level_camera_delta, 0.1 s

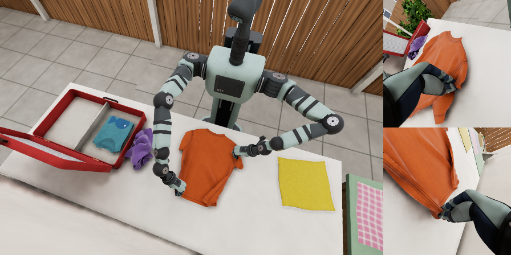R -71 1028 211, -18 96 -22, 95 11 -28, 0, tips 13 33 105, 19 43 106, 2 39 106, -11 38 102. L 257 1068 419, -1 100 0, 96 0 -28, 0, tips 13 -31 106, 20 -42 106, 4 -43 105, -11 -38 103. Base. Camera 1082, 0 87 48, 100 0 0

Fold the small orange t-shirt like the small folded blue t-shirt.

R518490495499499509500t502527488i497484493m503493496r500500500 L501503500500500500501t503472487i496513494m501506498r500500500 B500500500
